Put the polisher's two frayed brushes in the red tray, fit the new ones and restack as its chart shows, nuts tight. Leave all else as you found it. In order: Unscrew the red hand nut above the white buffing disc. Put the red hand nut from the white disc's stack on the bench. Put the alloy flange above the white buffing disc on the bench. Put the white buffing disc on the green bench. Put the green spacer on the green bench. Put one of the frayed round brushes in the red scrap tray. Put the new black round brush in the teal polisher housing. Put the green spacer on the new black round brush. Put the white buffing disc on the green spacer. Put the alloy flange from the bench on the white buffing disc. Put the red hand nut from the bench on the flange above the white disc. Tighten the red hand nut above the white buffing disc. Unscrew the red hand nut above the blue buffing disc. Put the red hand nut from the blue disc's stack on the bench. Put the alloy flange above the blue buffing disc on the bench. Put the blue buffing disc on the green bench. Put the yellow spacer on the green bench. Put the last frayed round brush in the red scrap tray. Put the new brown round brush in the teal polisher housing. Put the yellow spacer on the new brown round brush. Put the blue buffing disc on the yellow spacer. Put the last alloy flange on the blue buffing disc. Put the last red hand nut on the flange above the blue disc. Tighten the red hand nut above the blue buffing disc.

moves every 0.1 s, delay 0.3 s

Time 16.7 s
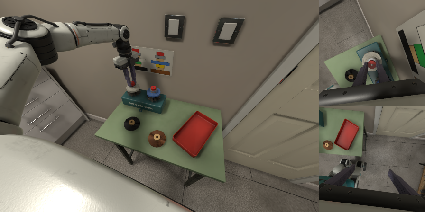C548 R597551258500600500593500463128e628514197 L458604386500600500548500587030e422527320 E522548

L500500500500445500500
L500499500500449500500
L500500500500468500500
hold
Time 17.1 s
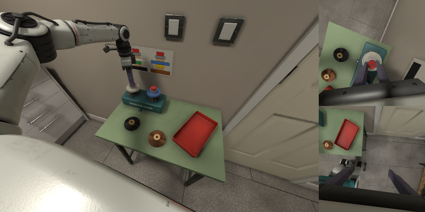C548 R597551258500600500593500463128e628514197 L458604386500600500469500595030e423525320 E522548

hold
L500500500500500500500
L500500500500500500510
hold
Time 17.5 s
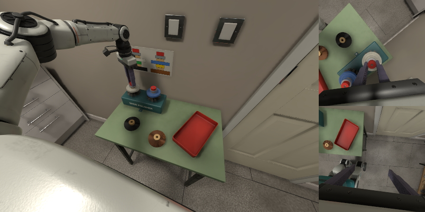C548 R597551258500600500593500463128e628514197 L458604386500600500436500577030e423525320 E522548

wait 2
L500500500500504500500
L500500500500522500500
L500500500500543500500
L500500500500553500500
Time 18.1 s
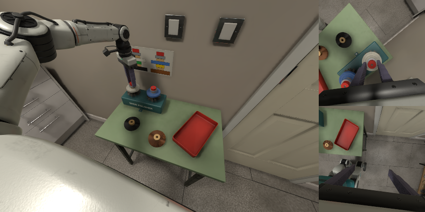C548 R597551258500600500593500463128e628514197 L458604386500600500436500577040e423525320 E522548

L499500500500554500500e499502500
L500500500500554500500
L500499500500554500500
L500500500500555500500
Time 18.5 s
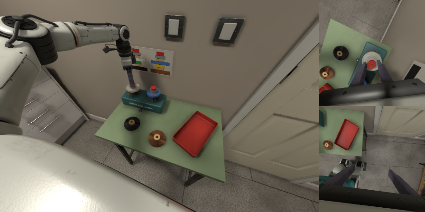C548 R597551258500600500593500463128e628514197 L458604386500600500484500599040e422527320 E522548

L500501500500555500500e499500499
L500500500500554500500
L501499500500554500500
L500501499500554500500
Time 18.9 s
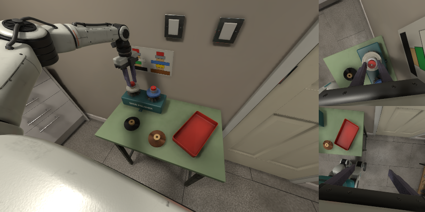C548 R597551258500600500593500463128e628514197 L458604386500600500561500580040e422528320 E522548

L500500500500555500500e499503500
L500500500500555500500
L500500500500554500500e500501500
L499500500500554500500
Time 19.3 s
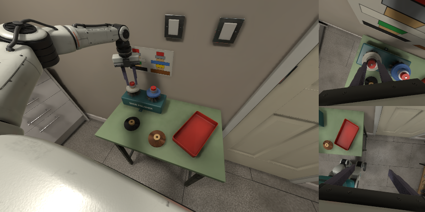C548 R597551258500600500593500463128e628514197 L458604386500600500599500511040e421529320 E522548

L500500500500554500500
L500500500500554500500e500502500
L500500500501555500500
L500500501501555500500
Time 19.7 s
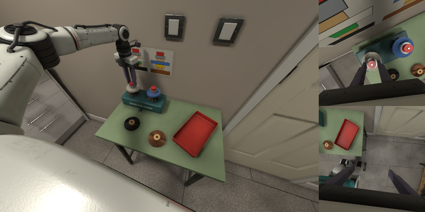C548 R597551258500600500593500463128e628514197 L458604386501600500576499435040e421530320 E522548

L500501500500554500500e501500500
L500500500500554500500
L500499500501555500500
L500500500500555500500
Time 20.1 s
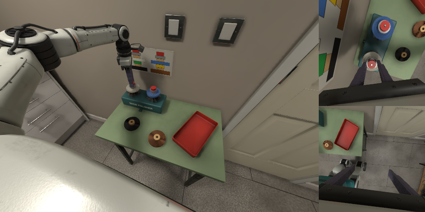C548 R597551259500600500593500463128e628514197 L458604386500600500504500400040e420532321 E522548

L500500500500550500500e501501501
L500500500500531500500
L500500500501512500500
hold
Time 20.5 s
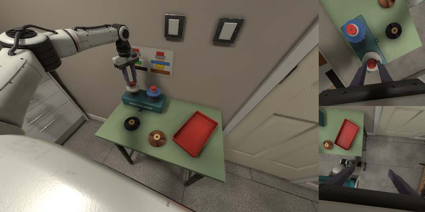C548 R597551258500600500593500463128e628514197 L458604386500600500430500429040e420532321 E522548

L500500500500500500460
L500500500
hold
hold
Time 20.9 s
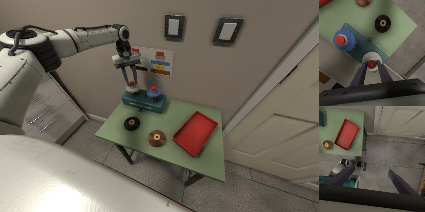C548 R597551259500600500593500463128e628514197 L458604386500600500413500452040e420532320 E522548

L500500500500496500500
L500500500500477500500
L500500500500457500500
L500500500500447500500e501496500
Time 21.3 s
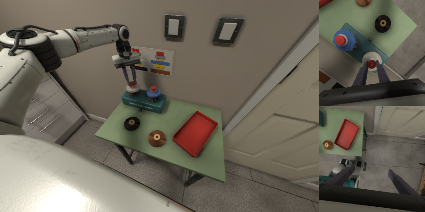C548 R597551258500600500593500463128e628514197 L458604386500600500413500451030e420532321 E522548

L500500500500445500500
L500500500500446500500
L500500500500446500500e501498500
L500500500500445500500
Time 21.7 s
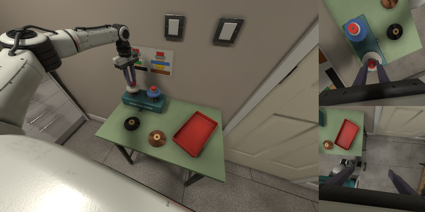C548 R597551258500600500593500463128e628514197 L458604386500600500450500413030e420532321 E522548

L500500500500445500500e502496500
L500500500500446500500
L500500500500446500500
L500500500500445499500e500497500
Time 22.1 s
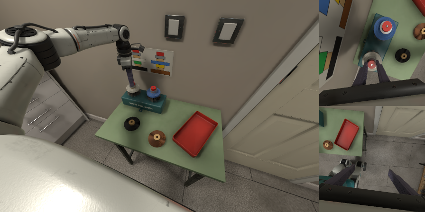C548 R597551258500600500593500463128e628514197 L458604386500600500529500404030e421531321 E522548

L500500500500445499500
L500500500500446500500
L500500500500446500500e501497500
L500500500500445500500
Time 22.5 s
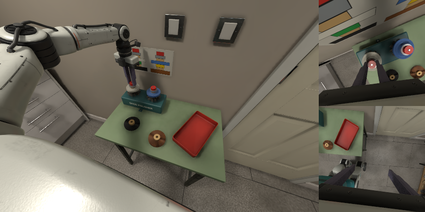C548 R597551258500600500593500463128e628514197 L458604386500600500590500456030e421529320 E522548

L500500500500445500500
L500500500500446500500e501497499
L500500500500446500500
L500500500500445500500
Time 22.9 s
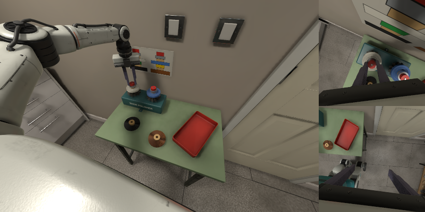C548 R597551259500600500593500463128e628514197 L458604386500600500594500535030e422529320 E522548

L500500500500445500500e500495498
L500500500500446500500
L500500500500446500500
L500500500500445500500e501496499
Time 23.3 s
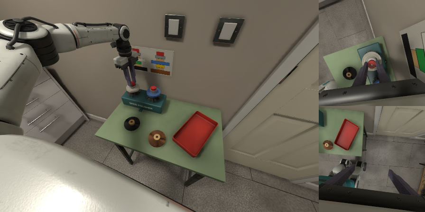C548 R597551258500600500593500463128e628514197 L458604386500600500539500592030e422528320 E522548

L500500500500449500500
L500500500500468500500
hold
hold
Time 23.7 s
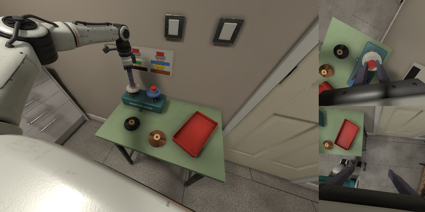C548 R597551258500600500593500463128e628514197 L458604386500600500459500591030e423526320 E522548

hold
L500500500500500500510
L500500500500500500509
hold
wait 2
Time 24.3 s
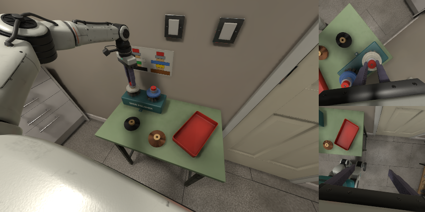C548 R597551258500600500593500463128e628514197 L458604386500600500436500576030e423526320 E522548

hold
L500500500500512500500
L500500500500534500500
L500500500500549500500e498502499
L500500500500554500500
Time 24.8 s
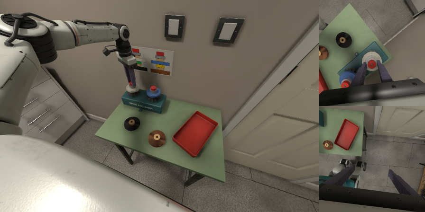C548 R597551258500600500593500463128e628514197 L458604386500600500436500576039e423526320 E522548

L500500500500554500500e498502499
L499500500500554500500
L500500500500554500500e499502500
L500500500500555500500
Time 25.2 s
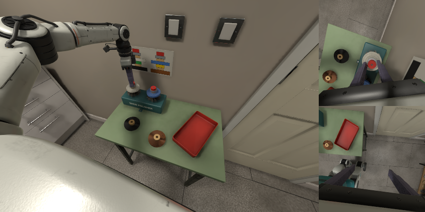C548 R597551259500600500593500463128e628514197 L458604386500600500494500600039e422527320 E522548

L500500500500555500500
L500500500500554500500e500500500
L500500500500554500500
L501500500500555500500
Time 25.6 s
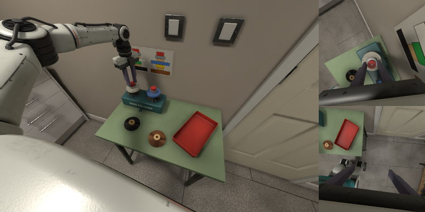C548 R597551258500600500593500463128e628514197 L458604386500600500568500573039e421528320 E522548

L500501500500555500500
L500501500500554500500e500501500
L500500500500554500500
L500499500500555500500
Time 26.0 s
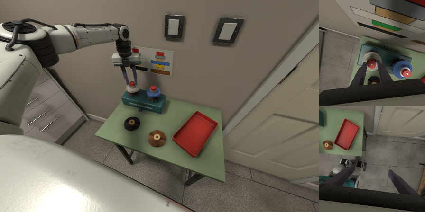C548 R597551258500600500593500463128e628514197 L458604386500600500600500500039e421529320 E522548

L499500500500555500500
L500500500500554500500e500501500
L500500500501554500500
L500499501501554500500
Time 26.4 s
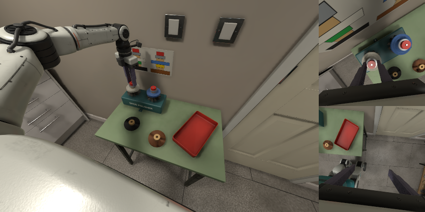C548 R597551258500600500593500463128e628514197 L458604386500600500569500427039e421530321 E522548

L499501500500554500500e500501500
L500501500500555500500
L501499500500555500500
L500500500500554500500
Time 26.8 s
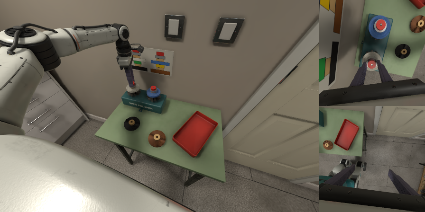C548 R597551259500600500593500463128e628514197 L458604386500600500494500400039e420532321 E522548

L500500500501542500500e500498501
L500500500500521500500
hold
L500500500500500500500
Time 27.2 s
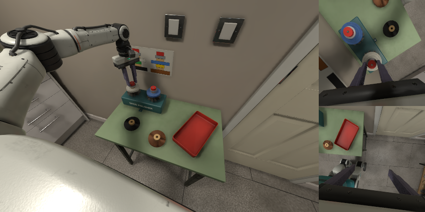C548 R597551258500600500593500463128e628514197 L458604386500600500423500436039e421533321 E522548

L500501500500499500461
hold
L500500500
hold
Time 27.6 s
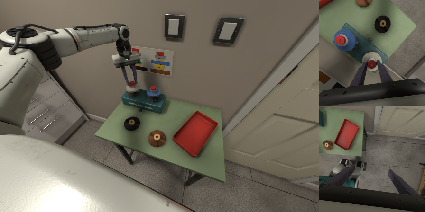C548 R597551258500600500593500463128e628514197 L458604386500600500413500451039e421532321 E522548

hold
hold
L500500500500488500500
L500499500500466500500
L500499500500451500500
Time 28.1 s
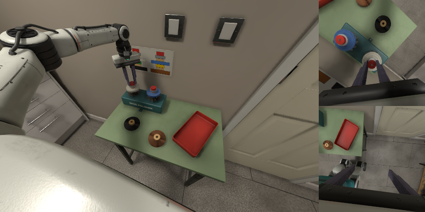C548 R597551258500600500593500463128e628514197 L458604386500600500413500451030e421532321 E522548

L500499500500447500500e500498500
L500499500500446500500
L500499500500445500500
L500499500500445500500e501496500
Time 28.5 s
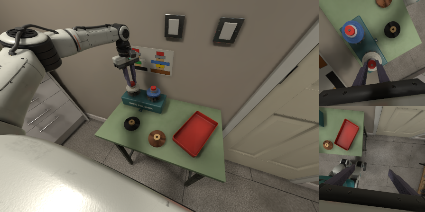C548 R597551258500600500593500463128e628514197 L458604386500600500441500419030e421532321 E522548

L500499500500446500500
L500499500500446500500
L500499500500445500500e501496500
L500499500500445500500
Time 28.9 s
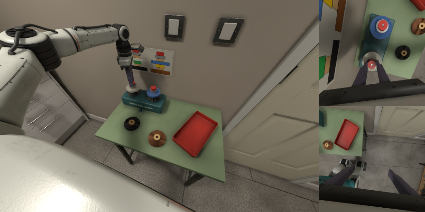C548 R597551258500600500593500463128e628514197 L458604386500600500519500402030e421531320 E522548

L500499500500446500500
L500499500500446500500e502498501
L500499500500445500500
L500499500500445500500e502495500
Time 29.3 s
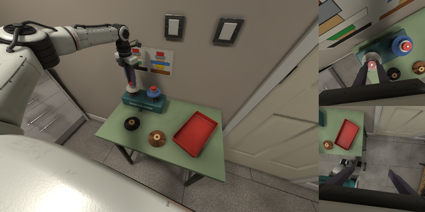C548 R597551259500600500593500463128e628514197 L458604386500600500585500447030e421530320 E522548

L500499500500446500500
L500499500500446500500
L500499500500445500500e502497500
L500499500500445500500
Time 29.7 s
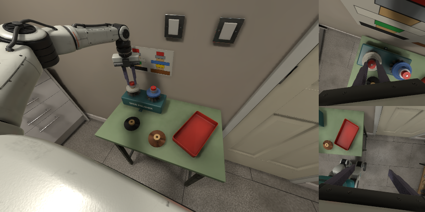C548 R597551258500600500593500463128e628514197 L458604386500600500597500525030e421529320 E522548

L500499500500446499500
L500499500500446499500e501495500
L500499500500445500500
L500499500500445500500
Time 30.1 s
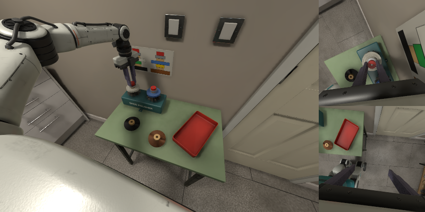C548 R597551258500600500593500463128e628514197 L458604386500600500548500588030e422527320 E522548

L500499500500446500500e501496499
L500499500500458500500
L500499500500479500500
hold
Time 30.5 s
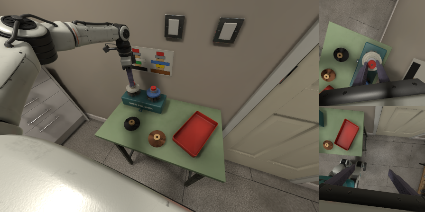C548 R597551258500600500593500463128e628514197 L458604386500600500469500595030e422526320 E522548

hold
hold
hold
hold
